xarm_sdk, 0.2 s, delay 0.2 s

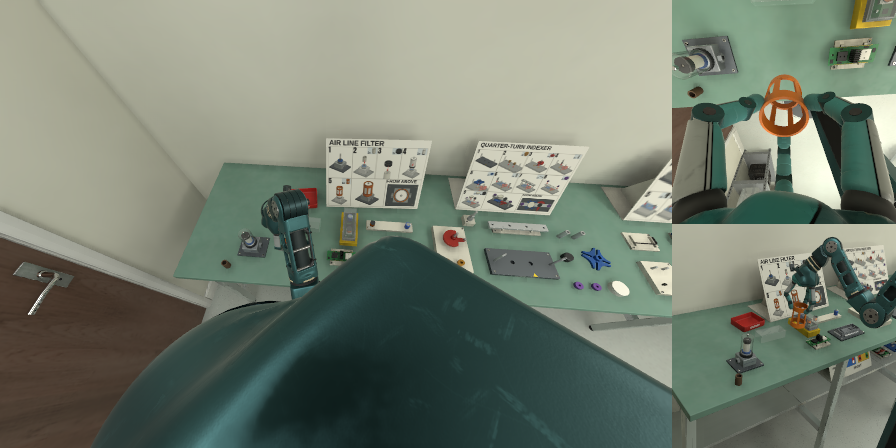R 386 -225 1082, 0 0 -100, -100 5 0, 52, tips 0 -35 152, 30 17 152, -29 17 152. Base. Camera 68 -54 1718, 29 -40 -87, -81 -59 0
arm.set_servo_cartesian([385.9, -225.1, 1081.7, -179.8, 0.1, -92.8])
arm.set_gripper_position(299)
arm.move_thumb(0.0, -34.7, 152.3)
arm.move_index(30.1, 17.4, 152.0)
arm.move_middle(-29.0, 16.7, 151.9)
base.move(0.0, 0.0, 0.0)

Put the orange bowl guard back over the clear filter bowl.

arm.set_servo_cartesian([481.1, -195.4, 1083.9, -179.8, 0.2, -85.8])
arm.set_gripper_position(215)
arm.move_thumb(0.0, -18.8, 147.4)
arm.move_index(9.7, 5.7, 144.3)
arm.move_middle(-8.8, 5.2, 144.2)
